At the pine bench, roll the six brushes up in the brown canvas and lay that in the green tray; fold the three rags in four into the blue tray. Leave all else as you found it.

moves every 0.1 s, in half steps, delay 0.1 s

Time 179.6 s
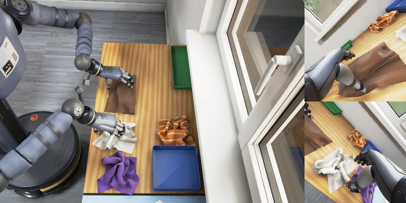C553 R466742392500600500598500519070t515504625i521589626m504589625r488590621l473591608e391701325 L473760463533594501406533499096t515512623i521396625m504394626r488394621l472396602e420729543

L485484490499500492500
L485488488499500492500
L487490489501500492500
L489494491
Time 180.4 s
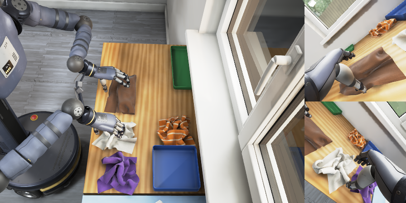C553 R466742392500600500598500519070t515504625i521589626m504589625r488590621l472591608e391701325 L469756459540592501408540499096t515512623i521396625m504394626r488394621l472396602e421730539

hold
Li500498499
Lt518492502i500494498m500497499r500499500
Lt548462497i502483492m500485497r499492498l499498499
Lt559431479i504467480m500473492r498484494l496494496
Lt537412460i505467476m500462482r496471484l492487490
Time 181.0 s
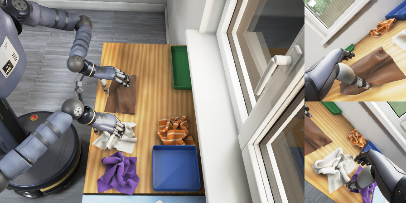C553 R466742392500600500598500519070t515504625i521589626m504589625r488590621l472591608e391701325 L469756459540592501408540499096t536502625i522391623m504389625r488391621l472396602e421730540

Lt496418454i504476479m500473484r496474482l490485487
Lt479448468i502488487m500485489r497481484l492487486
Lt482477486i501495494m500492492r498490490
Lt490493497
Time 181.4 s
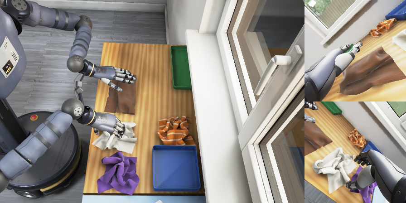C553 R466742392500600500598500519070t515504625i521589626m504589625r488590621l473591608e391701325 L469756459540592501408540499032t566403578i526360601m504352607r483360603l462381590e421730540

hold
L500506498500500498500t497499500
L500514498500500496500
L498526498501500494500
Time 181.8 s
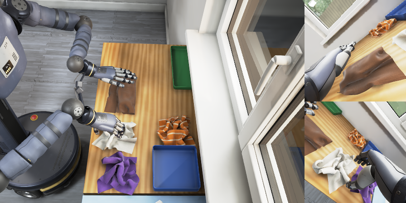C553 R466742392500600500598500519070t515504625i521589626m504589625r488590621l472591608e391701325 L469756459541591501409541499028t556396575i527359600m504347602r482355598l461380589e421731539

L498536496501500490500
L497544494499500488500e490516497
L497546494499500490500
L497544494501500490500
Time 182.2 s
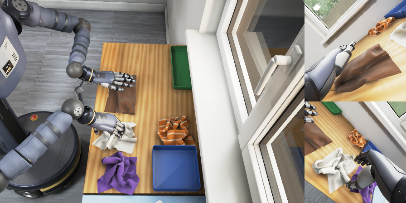C553 R466742392500600500598500519070t515504625i521589626m504589625r488590621l472591608e391702325 L469764459547588501412547498028t556396575i527359600m504347602r482355598l461380589e418734539

L498542496501500490500
L500530496499500492500
L500518498500500496500
hold
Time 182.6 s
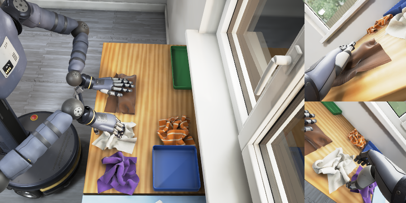C553 R466742392500600500598500519070t515504625i521589626m504589625r488590621l473591608e391702325 L469772457553585501415553499028t556396575i527359600m504347602r482355598l461380589e416738538

L498502500
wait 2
L500500500
L500502500
hold
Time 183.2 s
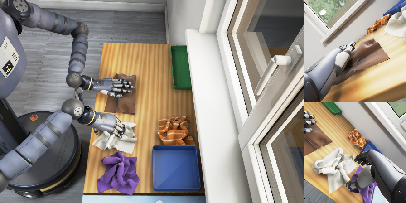C553 R466742392500600500598500519070t515504625i521589626m504589625r488590621l473591608e391702325 L468773457553585501415553499028t556396575i527359600m504347602r482355598l461380589e415739537

L500502500
L500502500
L500504500
hold
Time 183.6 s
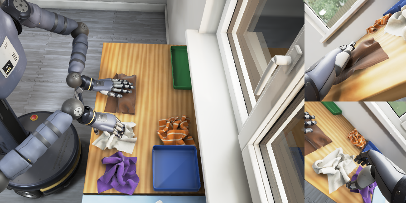C553 R466742392500600500598500519070t515504625i521589626m504589625r488590621l473591608e391702325 L468774457553585501415553499028t556396575i527359600m504347602r482355598l461380589e415739537

L500502500
hold
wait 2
L500502500
L502504500
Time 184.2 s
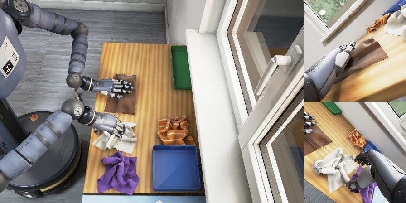C553 R466742392500600500598500519070t515504625i521589626m504589625r488590621l473591608e391702325 L468774457553585501415553499028t556396575i527359600m504347602r482355598l461380589e415739537

L502506500
L500506500
L500506500500500502500
L502506500
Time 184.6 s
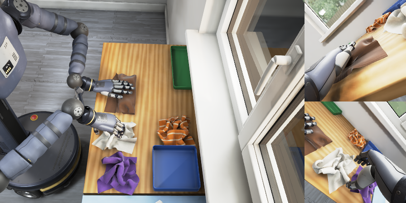C553 R466742392500600500598500519070t515504625i521589626m504589625r488590621l473591608e391702325 L469776457553585501415553499028t556396575i527359600m504347602r482355598l461380589e415740537

L502506502498500502500
L502508502
L502508502
L500508500500502502500
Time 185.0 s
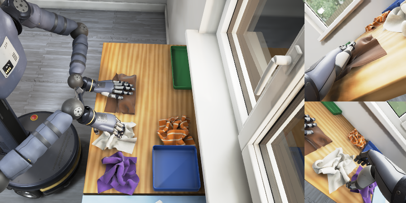C553 R466742392500600500598500519070t515504625i521589626m504589625r488590621l472591608e391702325 L469777458552586501414552498028t556396575i527359600m504347602r482355598l461380589e415740537

L500508500l499497496
L502508500500500502500i500497496
L502510500i500497496l499498496
L500512500i500497495l500499498
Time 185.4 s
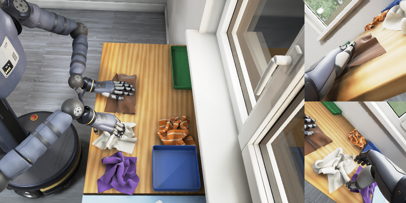C553 R466742392500600500598500519070t515504625i521589626m504589625r488590621l473591608e391702325 L469778457551586501414551499029t555396574i526359600m504347602r482355598l460378587e414740537

L500500500i501499497l500499497
Li501497495l500499497
Li501499496l500499496
Li500498497l499498495
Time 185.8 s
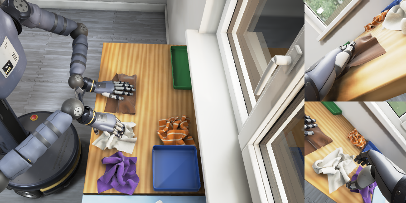C553 R466742392500600500598500519070t515504625i521589626m504589625r488590621l473591608e391702325 L469778457551586501414551499029t555396574i527358599m504347602r482355598l460378586e414740537

Li500499498l499498496
Li500499500l500500501
L498500500i500501501l500500501
L498502500l501502503
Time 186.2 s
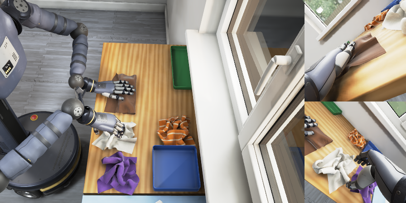C553 R466742392500600500598500519070t515504625i521589626m504589625r488590621l473591608e391702325 L469778457551586501414551499030t555396574i527355595m504347602r482355598l460375582e414740537

L500504502
L500506502l500501501
L500506500
L504506500
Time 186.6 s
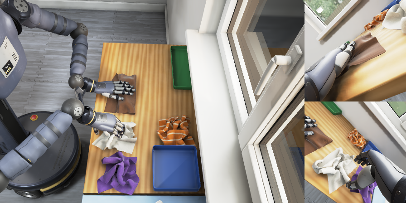C553 R466742392500600500598500519070t515504625i521589626m504589625r488590621l473591608e391702325 L469779458551586500414551499029t556396574i527357597m504347602r482355598l460377585e414740537

L508504501
L514502500l500500501
L520504502
L522502500
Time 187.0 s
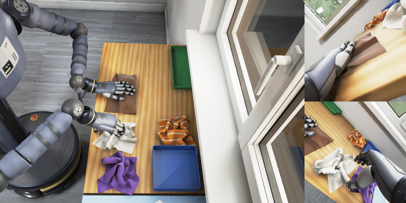C553 R466742392500600500598500519070t515504625i521589626m504589625r488590621l472591608e391702325 L471779458551586501414551499029t556396574i527357597m504347602r482355598l460377584e414740537

L520500500l500502502
L522502500
L522502500
L520504500
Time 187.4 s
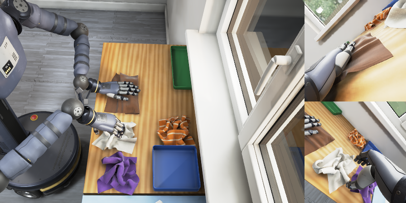C553 R466742392500600500598500519070t515504625i521589626m504589625r488590621l473591608e391702325 L476779458551586501414551499030t556396574i527357597m504347602r482355598l460377585e415739536

L520504500l501501501
L520502500
L520502502
L520502502
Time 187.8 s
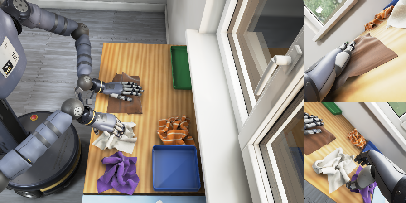C553 R466742392500600500598500519070t515504625i521589626m504589625r488590621l473591608e391702325 L480780458551586501414551499030t556396574i527357596m504347602r482355598l461378586e416739536

L520502502t499500501
L522504500l499499500
L520502500t498500501
L516502500
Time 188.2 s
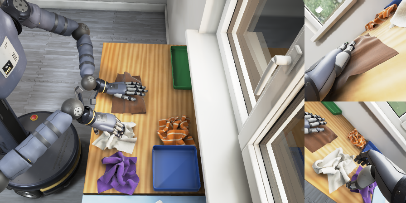C553 R466742392500600500598500519070t515504625i521589626m504589625r488590621l473591608e391702325 L484780458551586500414551499029t555396574i527357596m504347602r482355598l461378586e417738535

L510504501l500501500
Lt499500500l500500499
Lt499500500l500501500
Lt499500500
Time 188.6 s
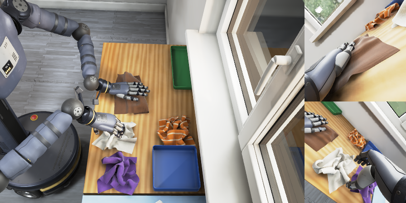C553 R466742392500600500598500519070t515504625i521589626m504589625r488590621l472591608e391702325 L487780458551586501414551499029t554396574i527357596m504347602r482355598l460377585e418738534

Lt498500500l500500501
Lt497499501
Lt497499501i500500501
L502504502
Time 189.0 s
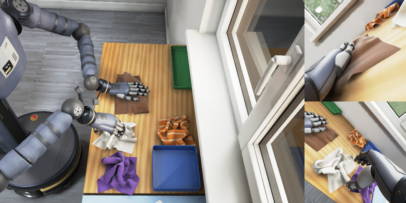C553 R466742392500600500598500519070t515504625i521589626m504589625r488590621l472591608e391702325 L487780458551586500414551499029t553396574i527357596m504347602r482355598l460376584e418738534

L506506499496500502500t499500500
L508508499494500501500l501501500
L508508499494502501500
L510506499494502503500l501501501
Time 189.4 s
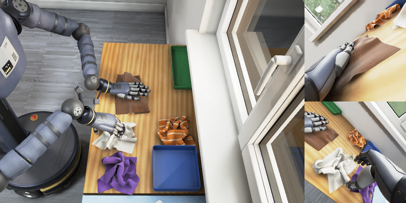C553 R466742392500600500598500519070t515504625i521589626m504589625r488590621l473591608e391702325 L488780457551586499414551498029t552395574i527356596m504347602r482355598l460377585e418738534

L514506500494502503500i500502502
L516506500
L518506500498502502500
L518506500498504502500t502500500i500500499l500502502
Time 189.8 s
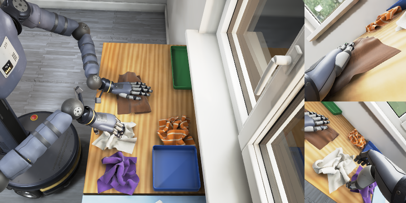C553 R466742392500600500598500519070t515504625i521589626m504589625r488590621l473591608e391702325 L490780457551586495414551498028t552395574i526357598m504347602r482355598l461376584e418738535

L520506502t503501500i500499499
L521504504498502502500t503501501l499501501
L520504502498504502500t503501501
L520504502
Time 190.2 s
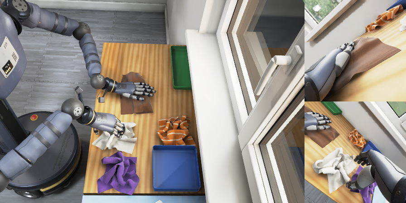C553 R466742392500600500598500519070t515504625i521589626m504589625r488590621l473591608e391702325 L494780457550586494414550499029t554395574i527356597m504347602r482355598l461378585e419737534

L520504502500502500500t502501501
L520506500500502500500t500500501
L520504502500504502500t502501501
L520504502t501501501
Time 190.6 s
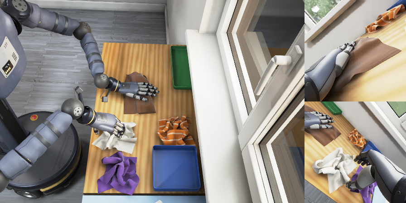C553 R466742392500600500598500519070t515504625i521589626m504589625r488590621l473591608e391702325 L498780457551586493414551501030t556396574i527356597m504347602r482355598l460378585e420736534

L520506502
L516506500500502500500
L510504501t500500501i500501500
hold
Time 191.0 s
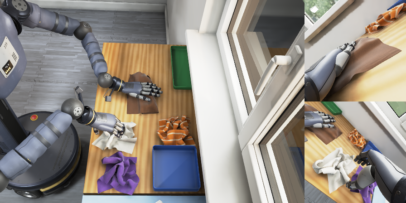C553 R466742392500600500598500519070t515504625i521589626m504589625r488590621l473591608e391702325 L502780458550586492414551503030t557396574i527356597m504347602r482355598l460378586e421735533

Lt501501501l500499500
Li500499500
Lt499500501
Ll500501501
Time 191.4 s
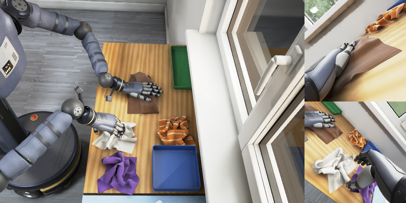C553 R466742392500600500598500519070t515504625i521589626m504589625r488590621l473591608e391702325 L503780458551586492414551503030t557397575i527357597m504347602r482355598l460376584e421735533

L500500500500500500500l501502502
L500500500500500502500t498500500i500500499
L502498500498500504500
L502488500501498506500t499500500i500501500l500500499
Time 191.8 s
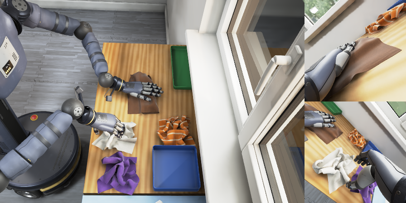C553 R466742392500600500598500519070t515504625i521589626m504589625r488590621l472591608e391702325 L503779458550586493414551503030t556396575i527356597m504347602r482355598l461378586e421735533

L502476500503496506500
L502468500503494512500i500500501
L504466502502492516500
L506464503502492522500l500500501
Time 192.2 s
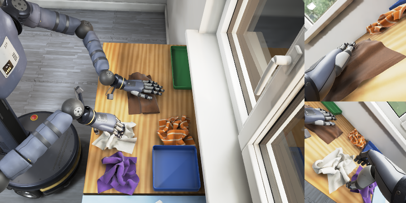C553 R466742392500600500598500519070t515504625i521589626m504589625r488590621l472591608e391702325 L503775458545589495411545501030t555396575i527357597m504347602r482355598l461378585e423732533

L509464505503492526500
L509462505501490528500l499500500
L509464505501490530500i500500499e528462483
L509462505501490530500
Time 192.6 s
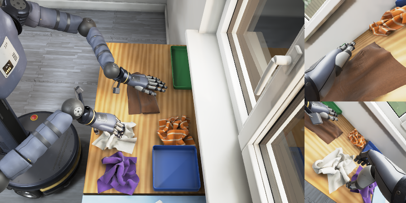C553 R466742392500600500598500519070t515504625i521589626m504589625r488590621l473591608e391702325 L504768459528596499404528495030t555396575i527356597m504347602r482355598l460378586e428726530

L509464507499490528500i500500499l500499500
L507466507499490526500
L507468505499492526500
L504476502498494520500l500500499
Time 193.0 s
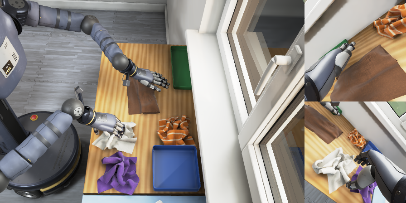C553 R466742392500600500598500519070t515504625i521589626m504589625r488590621l473591608e391702325 L505760461506600500401506488030t555396575i527357596m504347602r482355598l460376585e433719526

L504484502499496512500l500499498
hold
Ll500499499
Ll500499498
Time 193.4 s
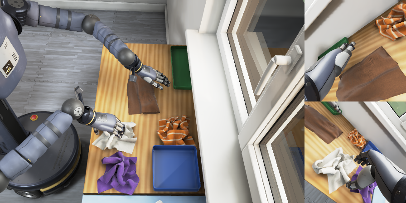C553 R466742392500600500598500519070t515504625i521589626m504589625r488590621l473591608e391702325 L506756461496600499401495485030t555396575i527357596m504347602r482355598l460378586e435716523

hold
Li500500501l500498497
Lt509506503i499504505m500501502
Lt523529518i498513513m500511510r501504505l500497497
Lt517559536i496527522m500524517r502514512l502503503
